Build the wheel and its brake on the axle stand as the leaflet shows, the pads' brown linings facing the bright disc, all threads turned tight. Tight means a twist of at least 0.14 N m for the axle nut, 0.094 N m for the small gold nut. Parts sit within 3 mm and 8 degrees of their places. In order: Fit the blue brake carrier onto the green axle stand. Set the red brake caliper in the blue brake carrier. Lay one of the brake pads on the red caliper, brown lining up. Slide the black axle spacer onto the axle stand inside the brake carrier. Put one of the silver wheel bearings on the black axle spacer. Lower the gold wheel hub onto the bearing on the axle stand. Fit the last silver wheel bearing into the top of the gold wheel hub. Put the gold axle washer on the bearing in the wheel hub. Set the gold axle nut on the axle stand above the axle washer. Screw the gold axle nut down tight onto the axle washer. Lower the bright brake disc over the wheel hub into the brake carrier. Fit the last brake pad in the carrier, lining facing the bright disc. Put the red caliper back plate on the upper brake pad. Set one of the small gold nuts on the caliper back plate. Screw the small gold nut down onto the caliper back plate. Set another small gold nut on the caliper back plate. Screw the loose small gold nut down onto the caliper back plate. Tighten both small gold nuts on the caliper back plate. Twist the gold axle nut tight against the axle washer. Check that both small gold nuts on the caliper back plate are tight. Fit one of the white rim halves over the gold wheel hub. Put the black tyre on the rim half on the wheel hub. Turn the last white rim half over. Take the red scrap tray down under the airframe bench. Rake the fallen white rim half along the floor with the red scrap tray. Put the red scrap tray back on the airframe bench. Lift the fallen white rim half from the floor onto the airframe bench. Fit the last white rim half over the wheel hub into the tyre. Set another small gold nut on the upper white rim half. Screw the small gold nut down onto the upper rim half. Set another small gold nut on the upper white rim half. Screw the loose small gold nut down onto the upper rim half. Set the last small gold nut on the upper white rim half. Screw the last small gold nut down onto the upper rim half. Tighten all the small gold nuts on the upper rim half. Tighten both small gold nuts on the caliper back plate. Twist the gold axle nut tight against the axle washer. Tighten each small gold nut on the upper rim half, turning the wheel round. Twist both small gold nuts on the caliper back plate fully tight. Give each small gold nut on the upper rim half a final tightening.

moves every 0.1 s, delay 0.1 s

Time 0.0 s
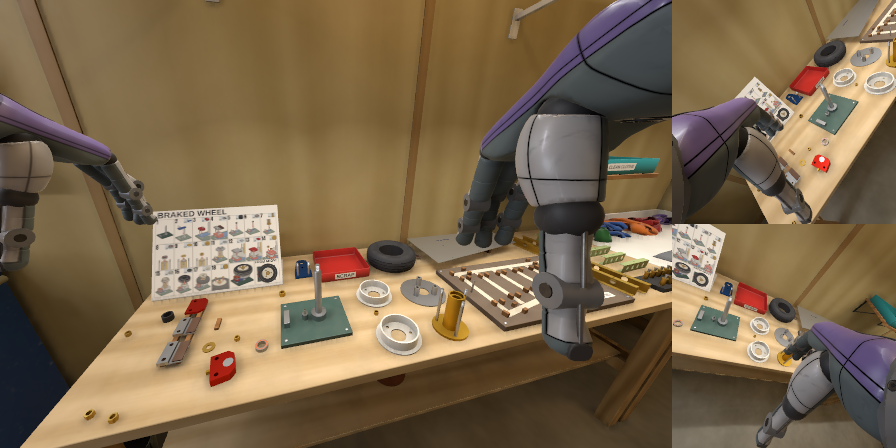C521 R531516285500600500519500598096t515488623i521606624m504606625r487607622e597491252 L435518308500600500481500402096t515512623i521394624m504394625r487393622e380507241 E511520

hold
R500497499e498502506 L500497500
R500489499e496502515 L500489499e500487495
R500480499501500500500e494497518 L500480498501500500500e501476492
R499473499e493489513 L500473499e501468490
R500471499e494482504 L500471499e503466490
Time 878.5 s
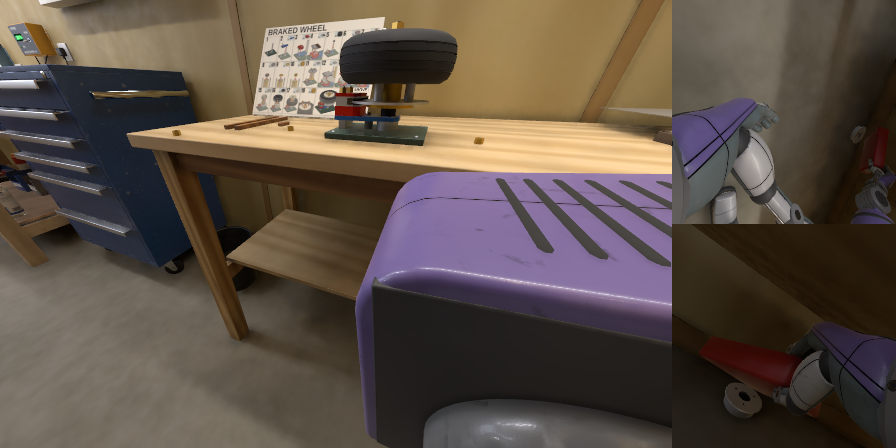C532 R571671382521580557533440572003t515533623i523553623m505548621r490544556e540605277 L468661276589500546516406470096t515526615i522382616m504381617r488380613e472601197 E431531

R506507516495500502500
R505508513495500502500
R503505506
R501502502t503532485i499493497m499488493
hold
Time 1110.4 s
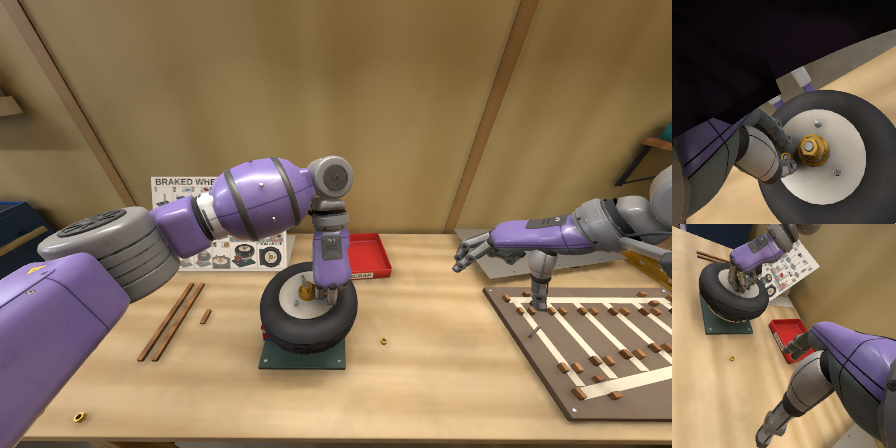C535 R568568314500600500429500571096t515488623i523606624m506606625r490540566e619558245 L496586327498597525489475596004t517462623i525442625m506444624r490458556e438540301 E500534

L500500501501496500500t500501500i500499500m500499500r500501500
L500500501500493500500t500501500i500499500m500499500r500501500
L500500501500488500500t500502500i500499500m500499500
L501499501500471500500t500503500i500498500m500498500e489499498
L501498501500454500500m500498500
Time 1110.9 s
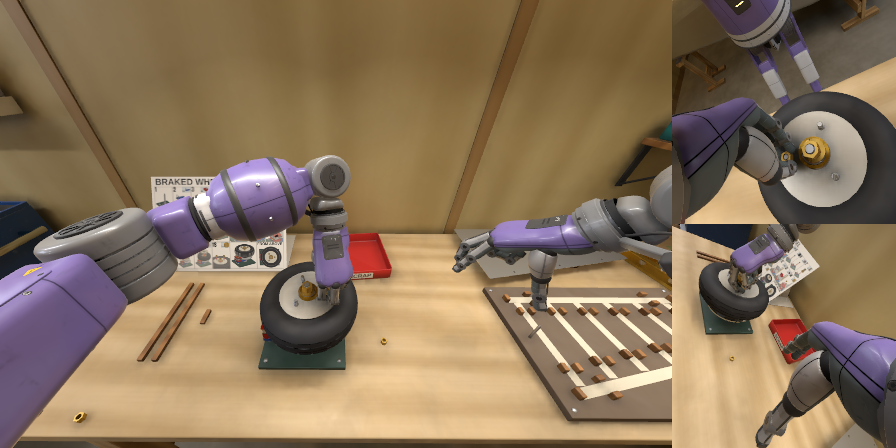C535 R568568314500600500429500571096t515488623i523606624m506606625r490540566e619558245 L496586327494597525476474593009t517464624i525440625m506441625r490458556e437541301 E500534

L502498501500445500500i500499500
L502498501500444500500i499500499
L501499502500443500500e474499491
L500499502500442499500
L500499501500443499500
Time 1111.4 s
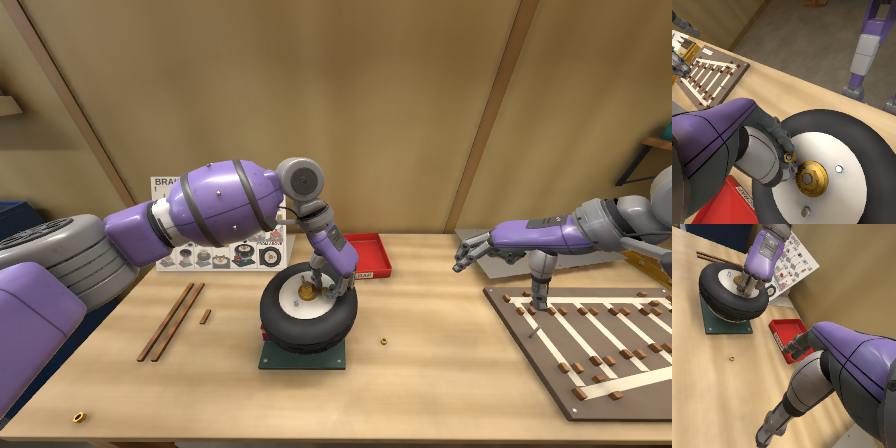C535 R568568314500600500429500571096t515488623i523606624m506606625r490540566e619558245 L496585327475596509409474531013t517466624i524437625m506439625r490458556e426541298 E500534

L500500501499443499500i501501500
L500501501499443500500t499501500i500501500m500499500r500501503
L499501501500444500500t499502500i500500501m500498500r500501505e493494497
L499501502500443500500t498502501i499499501r500500507
L499502502500442499500t499502501r500501506
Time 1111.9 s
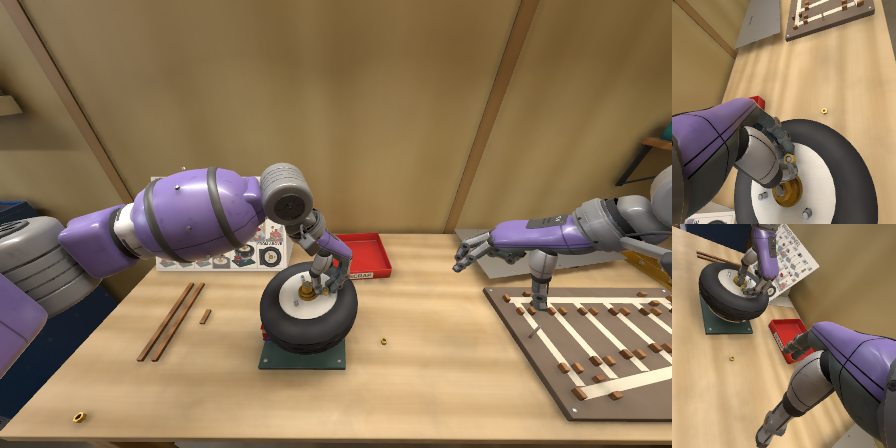C535 R568568314500600500429500571096t515488623i523606624m506606625r490540566e619558245 L496585327480597484426474438015t516467624i525438625m506438625r490459560e418540294 E500534

L499503500500444499500r500501505
L499502500500447500500
L499501500500465500500e511499505
L500501500500486500500
Li500499500
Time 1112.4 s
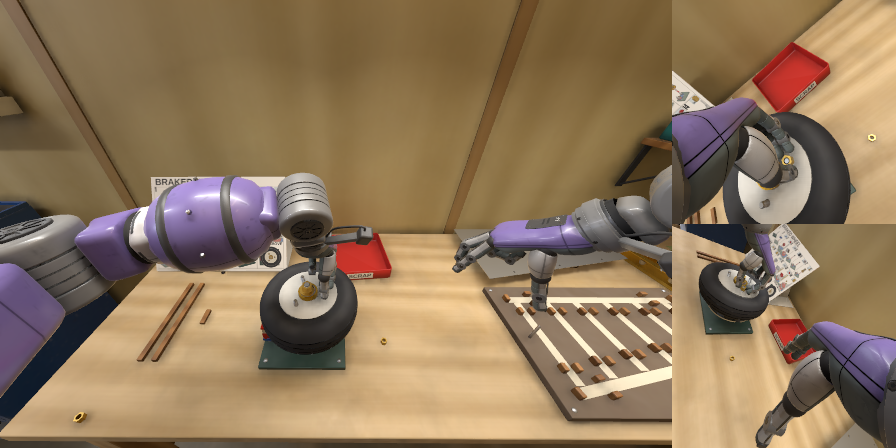C535 R568568314500600500429500571096t515488623i523606624m506606625r490540566e619558245 L496586327499597475493475404017t516469625i524438625m506437625r490460566e421540296 E500534

hold
Lt499496500i500503500m500502501
L500501500500502500500t499494500i500504501m500504501
L500501500500503500500t500497500i500505500m500505500
L500501500500504500500t500500499i500506500m500506500
L500501501500505500500i500506500m500506500
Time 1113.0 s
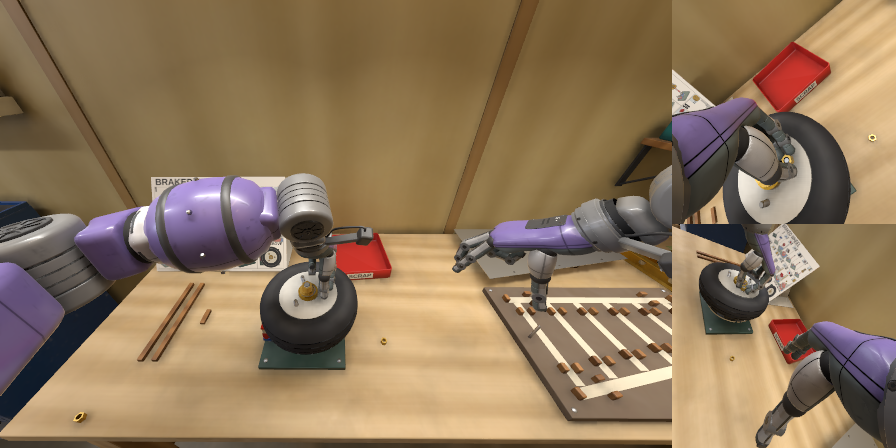C535 R568568314500600500429500571096t515488623i523606624m506606625r490540566e619558245 L496586327498597475492475404011t515467625i524442626m506441626r490460566e422540296 E500534

L500500501500508500500t500497499i500501499m500500499
L501500500500514500500t500490498i499501499m500501498r500500499
L501500499499530500500t501484496i499503498m500503498r500500497
L501500499500546500500t501482495i498506498m500505498
L501500500500555500500t501484495i499507497r500500497e491498496
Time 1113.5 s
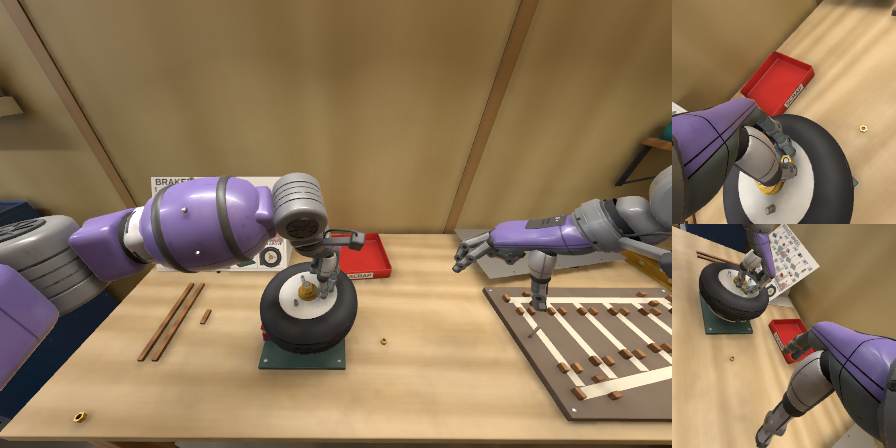C535 R568568314500600500429500571096t515488623i523606624m506606625r490540566e619558245 L496586327492597475468474409008t516466625i524444626m506443625r490460565e420540295 E500534

L501500500500556500500t500485495m500506497r500500497
L500500500500555500500
L500501500500556499500r500500497
L500500500500557499500
L500501499500557500500r500499497
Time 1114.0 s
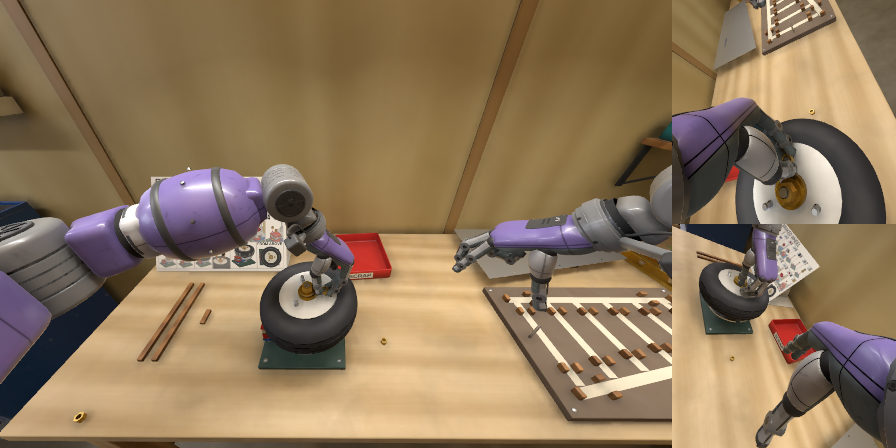C535 R568568314500600500429500571096t515488623i523606624m506606625r490540566e619558245 L496586327475597493406474476007t516465624i525444625m507443625r490460560e419540295 E500534

L500501499500556500500e520499509
L499501500500556500500
L499501500500556500500i497508497r500499499
L499501500500557500500
L499501500500557500500e525494507
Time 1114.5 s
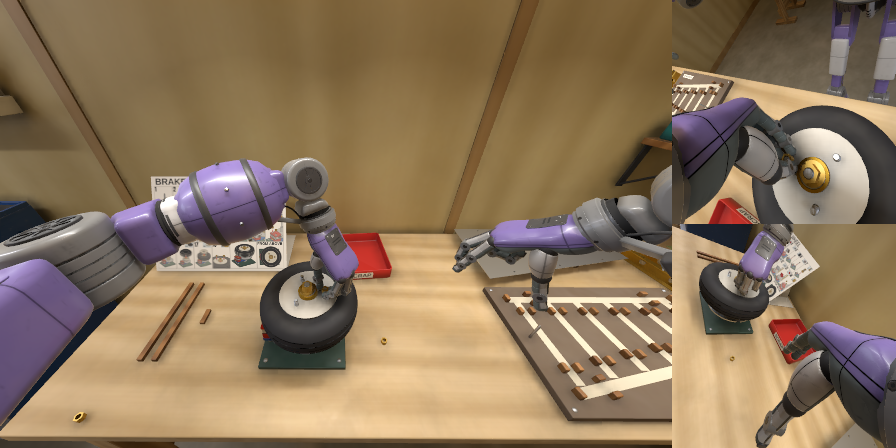C535 R568567314500600500429500571096t515488623i523606624m506606625r490540566e620558245 L496586327481597518429474566006t517464624i524443625m507443625r490459557e429541299 E500534

L499500501500552500500t498487496m499507497r500499499
L499500501500533501500
L500501501500513501500
hold
L501500501
